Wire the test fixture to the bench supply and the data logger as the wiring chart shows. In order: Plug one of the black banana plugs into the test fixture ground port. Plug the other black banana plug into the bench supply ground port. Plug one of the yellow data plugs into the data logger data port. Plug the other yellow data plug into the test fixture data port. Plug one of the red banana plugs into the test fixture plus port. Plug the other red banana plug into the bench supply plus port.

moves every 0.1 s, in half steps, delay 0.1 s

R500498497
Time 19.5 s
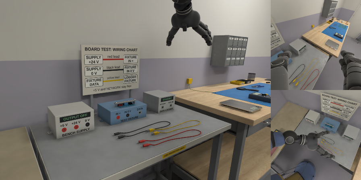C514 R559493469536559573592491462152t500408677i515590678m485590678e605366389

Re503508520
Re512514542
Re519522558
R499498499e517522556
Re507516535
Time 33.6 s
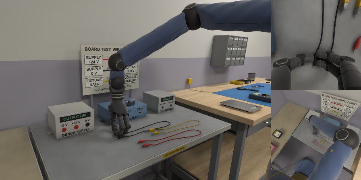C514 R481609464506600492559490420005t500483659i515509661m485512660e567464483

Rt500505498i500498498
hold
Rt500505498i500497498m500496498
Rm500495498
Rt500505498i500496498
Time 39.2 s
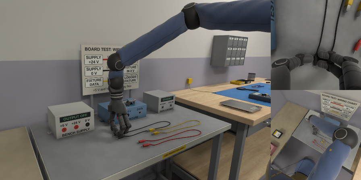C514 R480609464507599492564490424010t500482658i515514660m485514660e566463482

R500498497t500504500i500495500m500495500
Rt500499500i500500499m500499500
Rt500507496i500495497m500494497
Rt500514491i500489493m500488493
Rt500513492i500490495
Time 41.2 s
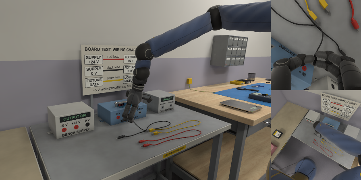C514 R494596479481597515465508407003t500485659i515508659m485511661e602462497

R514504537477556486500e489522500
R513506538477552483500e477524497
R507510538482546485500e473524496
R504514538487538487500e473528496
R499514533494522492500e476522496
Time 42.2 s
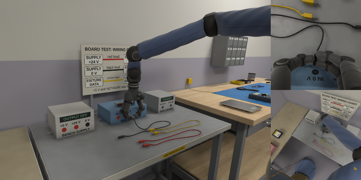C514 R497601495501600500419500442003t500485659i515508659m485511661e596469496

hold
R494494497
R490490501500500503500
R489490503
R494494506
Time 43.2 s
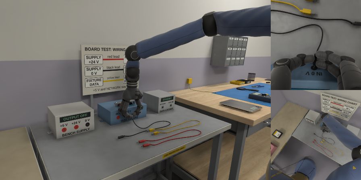C514 R495600497500600500419499442003t500485659i515508659m485511661e595469495

R497494503
R494494506
R492494509
R492494509t500520487i500486492m500483490
R492494509
R492494509
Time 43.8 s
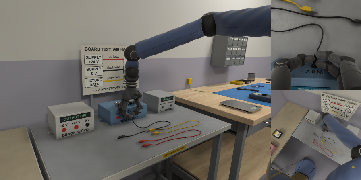C514 R494600499500600499419499442002t500485660i515508659m485511661e594470495

R490494510
R487494513
R489496511
R492494509
R494494506
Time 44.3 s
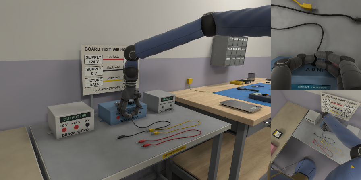C514 R493600500499600500419499441002t500485660i515508660m485510661e593470495

R496494501
R499494499
hold
hold
R499494496
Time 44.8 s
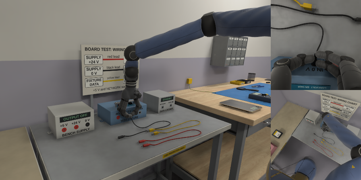C514 R493600500499600500419499441002t500485660i515508660m485510661e594470495

R500494494
hold
hold
Rt500511493i500493496m500491495
Rt500500499i500499500m500499500
Rt500498500i500502500m500502500
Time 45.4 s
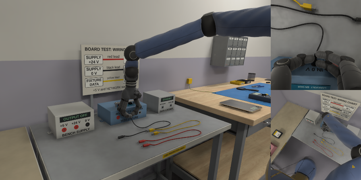C514 R493600500499600500419499441002t500484660i515508660m485510661e594470495

Rt500497500i500503500m500503500
R500496497t500496500i500505500m500505500
Rt500493499i500509500m500509499
Rt500491499i500513501m500515499
Rt500494499m500514499
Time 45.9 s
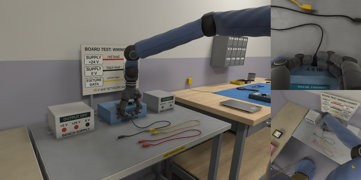C514 R493600500499600500419499442015t500478660i515515659m485517661e594470495

Rm500511499
Rt500500499i500503500
hold
Rm500501500
Rm500499500
Rm500498500
R503488489500496500500m500497501
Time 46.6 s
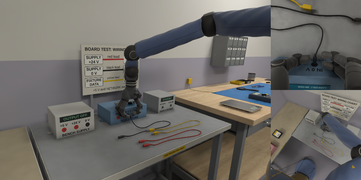C514 R493600500499600500419499442030t500474658i515524660m485529659e594470495

R507472473501490501500m500496501
R508464458510476507500e524472504
R507466448520460514500m500497500e538468507
R504474442527450518500e541470507
R503484441528446517500
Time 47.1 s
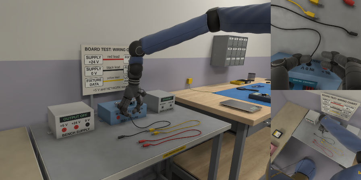C514 R495593490489599511438502422028t500474658i515524660m485525660e601462496

R497488441526442511500
R494494441520440503500
R491496441516438496500e486484494
R491498441513438493500e477482492
R490500442508440489500e470486490
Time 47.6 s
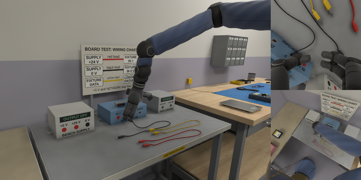C514 R493592475478596519489516402027t500474658i515524660m485524660e600457495

R493504445504440482500e458488486
R490506451497442475500e445488482
R488508455490444470500e433490476
R487510459486450472500e432494475
R490514465487456476500
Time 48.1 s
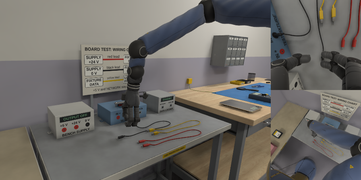C514 R491594463490599508539511409027t500474658i515524660m485524660e588453491

R493516473490466482500
R497518480494480489500
R499514487497490497500
hold
R500498497500500500500
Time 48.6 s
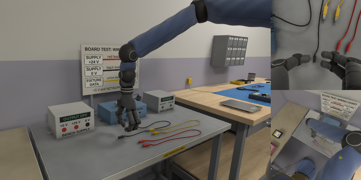C514 R490599458500600500559500419027t500474658i515524660m485524660e577454487

hold
hold
R493514493500502500500
R486528489500506500500
R484538490
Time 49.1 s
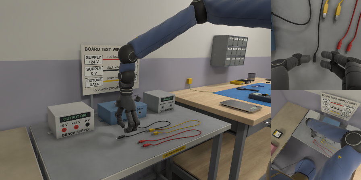C514 R489601457500600500558500419027t500474658i515524660m485524660e576456486

R487536493
R493528493501500501500
R496518493
R499508496
hold
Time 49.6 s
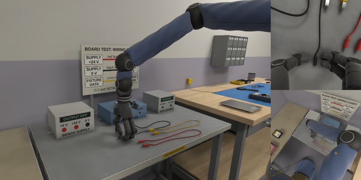C514 R486609456500600500557500418027t500474658i515524660m485524660e572462485

hold
hold
Rt500504500i500495500m500495500
hold
R500496497t500504500i500495500m500495500
Rt500503500i500495500m500495500
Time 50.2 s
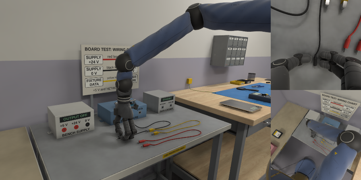C514 R486609456500600500557500418020t500477658i515520660m485520660e572463486

Rt500503500i500495500m500495500
Rt500503500i500495500m500495500
Rt500504500i500495500m500495500
Rt500504500i500495500m500495500
Rt500504500i500495500m500495500
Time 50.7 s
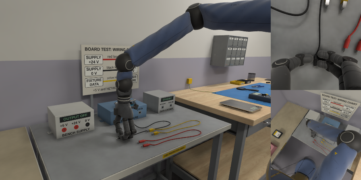C514 R486609456500600500557500418008t500482659i515513660m485513660e572463486

Rt500504500i500495500m500495500
Rt500499500i500494500m500500499
Rt500499499i500494499m500501499
R499498499i500493499
Rt500506497i500497497m500496498
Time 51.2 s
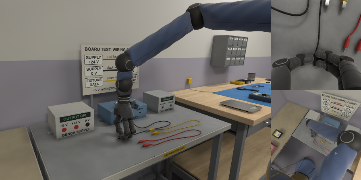C514 R486609456500600500557500418004t500483659i515507661m485512660e572463486

Rm500495498
Rm500494498
Rt500506497i500497497
Rt500506497m500494498
Rt500507496i500495497m500494497
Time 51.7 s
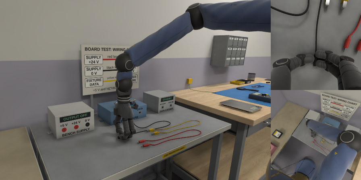C514 R486609456500600500557500418003t500484659i515507660m485511660e572463486

hold
Rt500508496i500494497m500493497
hold
Rt500509495m500493496
Ri500493496m500492496
hold
Rt500510494i500492495m500491495
hold
R497486497500502500500t500511494i500491495m500490495
R493466496500504500500e500482497
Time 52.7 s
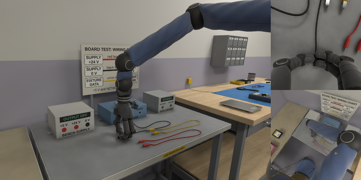C514 R486609456500600500557500418002t500484659i515507660m485511660e572462486

R486452494504516507500t500512493e508476500
R477452492509534517500t500513492i500490494m500489494e523486508
R472462492510546524500e528502514
R466470492510550530500e526512514
R466480492506552528500t500515491i500489493m500488493e516518510
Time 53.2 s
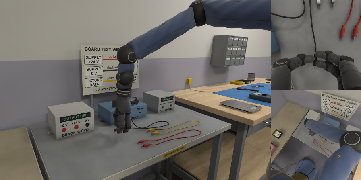C514 R481599455490599506537509407002t500484659i515507661m485511661e576458487

R462484490500554525500
R459488493494554520500
R456490496489556514500t500516490i500487493m500486493
R456492496484556510500e480526494
R455496497484556507500
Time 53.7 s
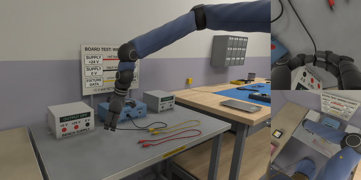C514 R470596454476596514485510402002t500485660i515507661m485511661e577464488

R453496499483554500500t500518488i500486491m500485491
R455500503480552492500
R452502503479550485500
R452506506480550477500t500519487i500485490m500484490
R453510510483546477500
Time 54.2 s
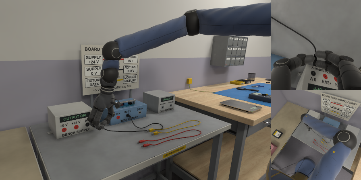C514 R457596454487599506436496424002t500484660i515507661m485510661e561472480

R455514514487538482500t500520487i500484490m500483490
R465514519494524489500e442522459
R472514517500512494500e457518472
R485508513t500521486i500483489e477512486
R494500506e489506492
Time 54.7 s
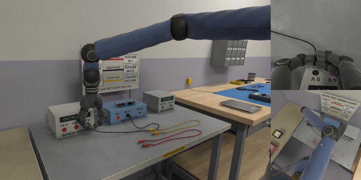C514 R448600458500600500419500442002t500485660i515507661m485510661e550477473

Re494506497
hold
hold
R494494497
R490492499
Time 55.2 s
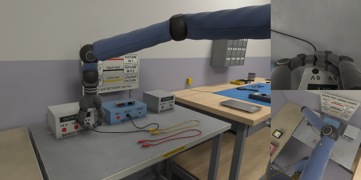C514 R447601459500600500418500442002t500485660i515507662m485511661e549477472

R492494500
R494496503
R494496506499500501500
R494496506
R497498503
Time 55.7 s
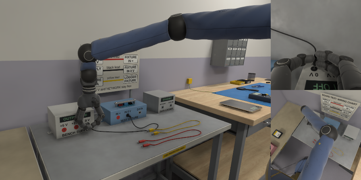C514 R445600461500600500419500442002t500485660i515507662m485510661e548477471

hold
hold
hold
R499498499
R496498504
R493498507
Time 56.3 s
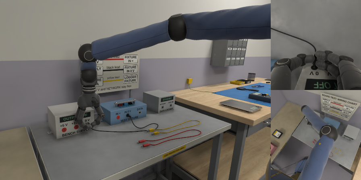C514 R444600461500600499418499442001t500485660i515507662m485510661e547478471

R493498507
R493498507
R492498509
R490498513
R489496514
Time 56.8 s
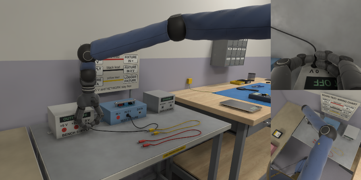C514 R443600463500600499418499442001t500485661i515507662m485510661e546478470

hold
R492496509
R493496507
R497496503
R499496501
hold
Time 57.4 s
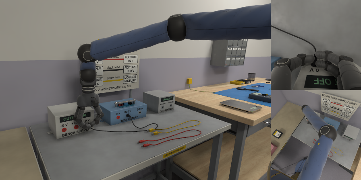C514 R443600463499600500419499441001t500485661i515507662m485510661e547478470

R497496500
hold
hold
R500496497
R503496494
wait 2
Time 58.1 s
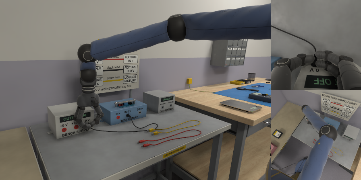C514 R443600463499600500419499441001t500485661i515507662m485510661e547478470

hold
Rt500514489i500491492m500490492
Rt500501496i500506497m500503497
Rt500491498i500513498m500513498
Rt500489499i500515499m500514499
Rt500489501i500514501m500513501
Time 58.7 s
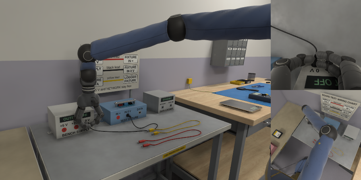C514 R443600463499600500419499442007t500483658i515512659m485513659e547478471

Rt500496500i500507501m500505501
hold
hold
Rm500499500
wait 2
R503494494
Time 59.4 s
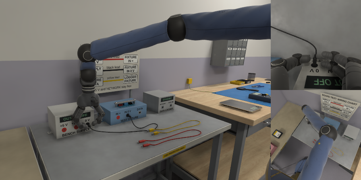C514 R443600463500600500419499442028t500474658i515524660m485524660e547478470

R516478490500498500500
R531462489503492503500e531470522
R552458490510482513500
R568464491516472521500
R582468494521466527500
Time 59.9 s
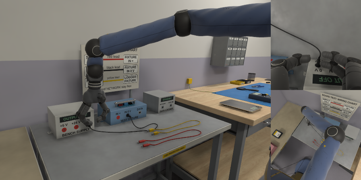C514 R451594462493600504424498435028t500474658i515524660m485524660e555472476

R592476495528460531500
R600482495533456527500e628476556
R609488498533454518500e619478545
R612490501530454507500e605476533
R612496504525454494500
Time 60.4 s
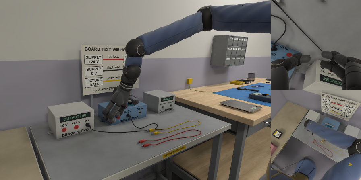C514 R477588462466592522456505411028t500474658i515524660m485524660e587463492

R609498507523454486500
R612504506520456480500
R609506509515456476500e572484512
R608508511511454469500e562480508
R605512511503454463500e552478504
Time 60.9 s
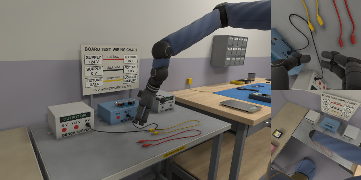C514 R507589465469592525499526403028t500474658i515524660m485524660e609458498

R600518512494454458500e542484503
R592520512488456458500e545518508
R579524511487460465500e545534511
R559526508489470477500
R535526504494484489500
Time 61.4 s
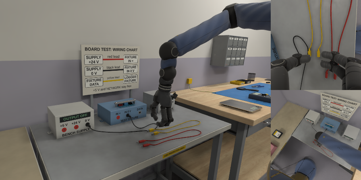C514 R532595469492599512544514411028t500474658i515524660m485524660e623458499

R520520500
hold
hold
hold
hold
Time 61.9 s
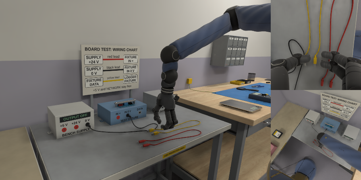C514 R535599469495599510548511413028t500474658i515524660m485524660e625461500

R497498497t500505500i500495500m500495500
R494502497500498500500
R492504497497498500500i500495500m500495500
R490504496t500503500i500495500m500495500
R491504494496498501500t500503500i500495500m500495500
R491504494494498503500t500503500i500495500m500495500
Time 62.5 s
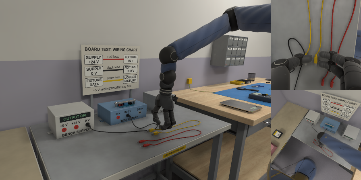C514 R533600469495600508549510413015t500480658i515518660m485517660e624462500

R492504497493496504500t500504500i500495500m500496500
R492504497493496504500t500504500i500497500m500497500
R492504497492496506500t500504500
R492504497490496504500t500501499i500498499m500498499
R493506499489496506500t500502500i500499500m500499500
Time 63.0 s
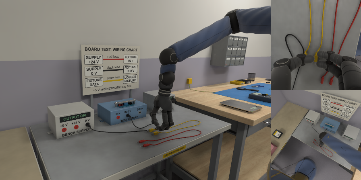C514 R531602468491600501551505414005t500485659i515512660m485512660e627464501

R493506499489496506500t500502499i500498499m500498499
R496506499492496506500t500499500i500500501m500500501
R494506497493496504500t500500501i500501500
R496508496t500500501
R496508496
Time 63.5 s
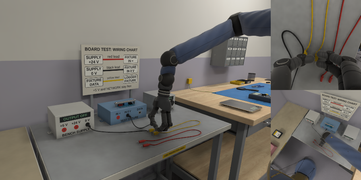C514 R529605468488599492554500416004t500485659i515512660m485512660e632468501

R497506497
R500504497
R500502497
R500502497
Re500502500
